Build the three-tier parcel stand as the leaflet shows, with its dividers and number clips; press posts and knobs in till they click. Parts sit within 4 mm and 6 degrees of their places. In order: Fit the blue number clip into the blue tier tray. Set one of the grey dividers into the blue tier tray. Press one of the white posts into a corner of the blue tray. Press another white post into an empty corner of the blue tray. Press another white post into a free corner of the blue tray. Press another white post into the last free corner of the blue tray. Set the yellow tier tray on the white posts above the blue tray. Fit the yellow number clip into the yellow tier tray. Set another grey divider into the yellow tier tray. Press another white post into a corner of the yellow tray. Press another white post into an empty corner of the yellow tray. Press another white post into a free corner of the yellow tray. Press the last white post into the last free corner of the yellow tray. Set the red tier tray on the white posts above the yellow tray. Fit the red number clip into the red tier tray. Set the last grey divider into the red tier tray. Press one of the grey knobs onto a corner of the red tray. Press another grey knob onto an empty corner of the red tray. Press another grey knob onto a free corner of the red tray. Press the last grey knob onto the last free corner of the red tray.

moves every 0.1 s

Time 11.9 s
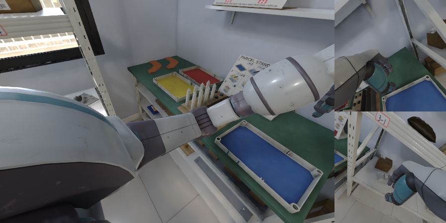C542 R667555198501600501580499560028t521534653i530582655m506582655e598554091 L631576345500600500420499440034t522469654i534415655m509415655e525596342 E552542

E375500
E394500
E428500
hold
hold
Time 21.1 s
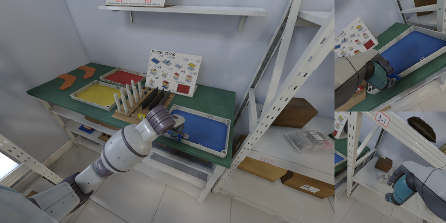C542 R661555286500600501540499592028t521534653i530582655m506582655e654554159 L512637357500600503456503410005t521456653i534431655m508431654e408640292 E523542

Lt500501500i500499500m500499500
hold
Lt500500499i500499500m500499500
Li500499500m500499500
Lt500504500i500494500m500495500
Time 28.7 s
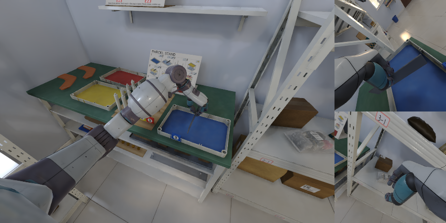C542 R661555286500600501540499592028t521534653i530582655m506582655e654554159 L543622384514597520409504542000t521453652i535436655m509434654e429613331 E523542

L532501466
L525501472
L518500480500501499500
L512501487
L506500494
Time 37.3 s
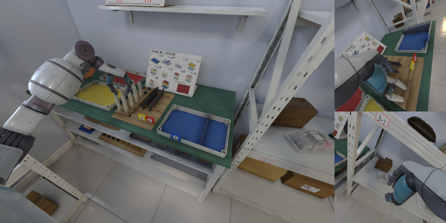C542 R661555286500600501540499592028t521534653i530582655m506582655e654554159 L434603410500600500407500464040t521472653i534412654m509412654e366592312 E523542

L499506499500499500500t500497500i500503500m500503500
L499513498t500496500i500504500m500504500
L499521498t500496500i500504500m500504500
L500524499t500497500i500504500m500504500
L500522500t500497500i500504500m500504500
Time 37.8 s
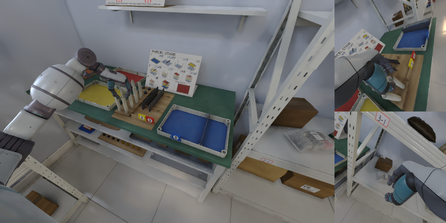C542 R661555286500600501539499592028t521534653i530582655m506582655e654554159 L434610410500600500407500463031t521468653i534417654m509417654e365595309 E523542

L500515500t500497500i500504500m500504500
L499507500t500497500i500504500m500504500
L500502500t500497500i500504500m500504500
L500500500t500497500i500504500m500504500
Lt500497500i500504500m500504500
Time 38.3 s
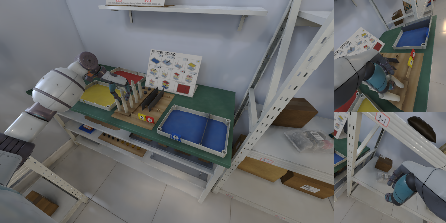C542 R661555286500600501540499592028t521534653i530582655m506582655e654554159 L434614410500600500407500463019t522463653i534424654m509424654e365596308 E523542

Lt500496500i500505500m500504500
Lt500496500i500505500m500504500
L500496500t500501500i500505500m500505500
L500491500t501489497i499505498m500505498
L503483499t502475492i498510496m499509495
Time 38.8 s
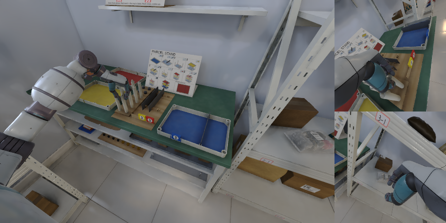C542 R661555286500600501539499592028t521534653i530582655m506582655e654554159 L434612410500600500407500463014t522463653i534429655m509428655e365596308 E523542

L509478498t504464486i497513494m499513493
L527481496501502500500t504467487i497514494m499514493
L544489492501505500500t504467487i496517494m499516493
L555494490502506500500m498516492
L557495490502506500500
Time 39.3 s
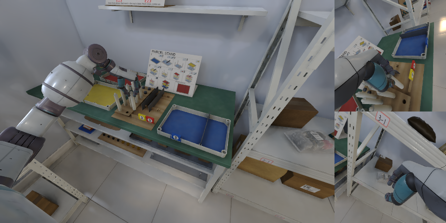C542 R661555286500600501540499592028t521534653i530582655m506582655e654554159 L452605406500600502405500469010t522458653i533428655m508428654e371596314 E523542

L557495490502506500500
L557495489502506500500
L557494490502505500500e534510518
L557495489501505500500e536510518
L557495490501506499500
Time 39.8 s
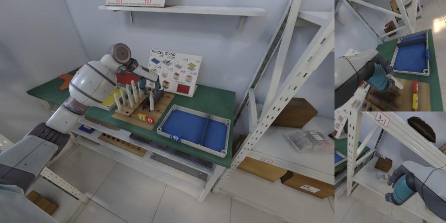C542 R661555286500600501540499592028t521534653i530582655m506582655e654554159 L480603401499600505403500478010t522458653i533427655m507428654e387601323 E523542

L557496490502506500500
L557494490502506500500
L557494489502505500500
L557495489502505499500
L557495489502506499500
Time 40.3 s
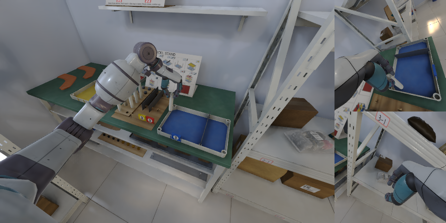C542 R661555286500600501540499592028t521534653i530582655m506582655e654554159 L509600396500600508401501487010t522458653i533427655m507428654e405603332 E523542

L556495490502506500500
L556495490502506500500t503469487i497518492m500515493
L557495490502506500500
L557495489502506499500
L557494489502505499500
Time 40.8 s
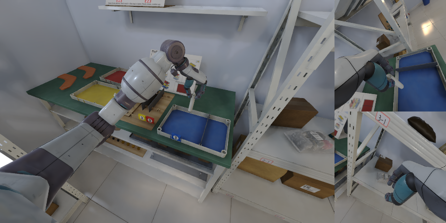C542 R661555286500600501540499592028t521534653i530582655m506582655e654554159 L537598391501599511400501498010t521458652i533428655m507428654e427601339 E523542

L556495489502505500500
L556494490503506500500
L556496490503506500500
L556502490502505499500
L555509490502505499500
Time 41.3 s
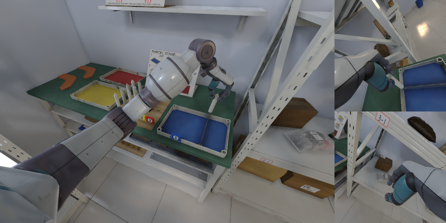C542 R661555286500600501540499592028t521534653i530582655m506582655e654554159 L565597385501599514400500507010t521458652i533428655m507428654e450598342 E523542

L553515490502505500500
L551516491502505500500
L545515491502505499500
L537513493502504499500
L526509495
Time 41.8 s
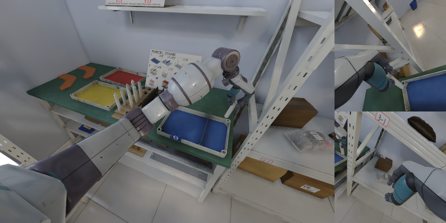C542 R661555286500600501540499592028t521534653i530582655m506582655e654554159 L588604381502599517401500515010t521458652i533428655m507428654e467597340 E523542

L516506497501502499500
L508503499
L502501500
hold
Lt502469488
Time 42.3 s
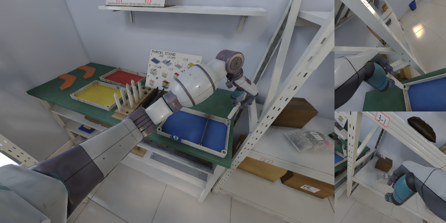C542 R661555286500600501539499592028t521534653i530582655m506582655e654554159 L591605380503598517401501516010t521458652i533428655m507428654e471597339 E523542

hold
hold
L500502501498500500500
L499504501497500500500
L499506501497500499500
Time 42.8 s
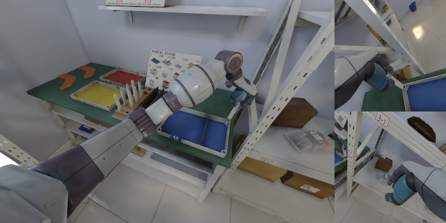C542 R661555286500600501540499592028t521534653i530582655m506582655e654554159 L591606380504599515401501517010t521458653i533428654m507428654e471597339 E523542

L500506501
L500507501500500500500
L500506500
L499505497
L499503496499500500500
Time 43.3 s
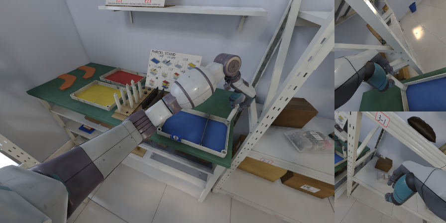C542 R661555286500600501540499592028t521534653i530582655m506582655e654554159 L591608380504599514401502517010t521458653i533428654m507428654e470599338 E523542

L501503503495500501500
L502503513491500502500
L502502513
L501501506497500500500
hold
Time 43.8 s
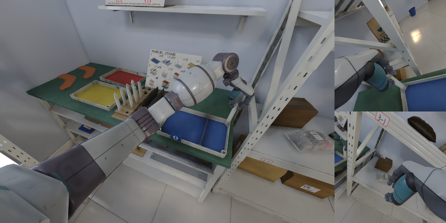C542 R661556286500600501540499592028t521534653i530582655m506582655e654554159 L591610383503600506401502517010t520458653i533428654m507428654e474596339 E523542

L500499499500500500500
L500499499
L501500503498500501500
L502502509493500501500
L502506511492500501500
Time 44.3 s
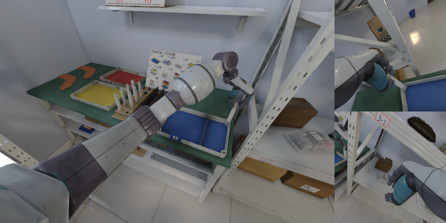C542 R661555286500600501540499592028t521534653i530582655m506582655e654554159 L592610385502600500401502516010t520458653i533428654m507428654e476595339 E523542

L501512507494500501500
L500515502
L499519500
L499521501t505468487i497516494
hold
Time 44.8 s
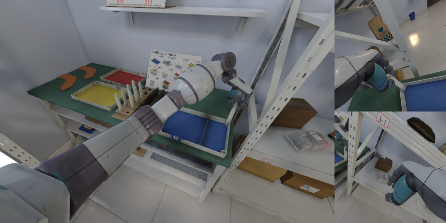C542 R661555286500600502539498592028t521534653i530582655m506582655e655555160 L593611387502600497401502517010t521458652i533428654m507428654e478594340 E523542

hold
L501510502t503476491i498513495m500512495
L501502502t501492498i499504499m500504499
L501500502t500501500i499500500m500500499
Li499499500m500499500
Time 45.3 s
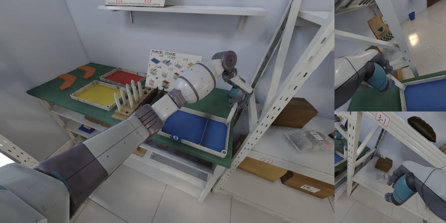C542 R661555286500600501539499592028t521534653i530582655m506582655e654554159 L592610386501600496401501517013t521460653i533426655m507427654e478593339 E523542

L500500500t500500499m500499500
L499497500i500500499m500499500
L500488500t500502500i500498500m500497500
L499477501t500506501i500493500m500492500
L491470501501499500500t500511501i500488500m501488500
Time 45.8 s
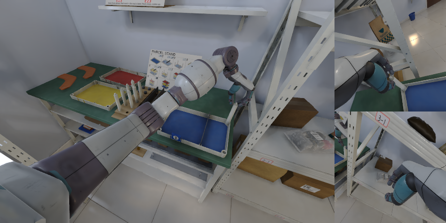C542 R661555286500600501540499592028t521534653i530582655m506582655e654554159 L592604386501600497401501516024t521465653i533421655m507421654e478591340 E523542

L479471503500498500500t500510500i500488499m501489500
L462480506500496500500t500506500i500493500
L448490509500495500500i500498500m501497500
L440500510500495500500
L439502510499495500500
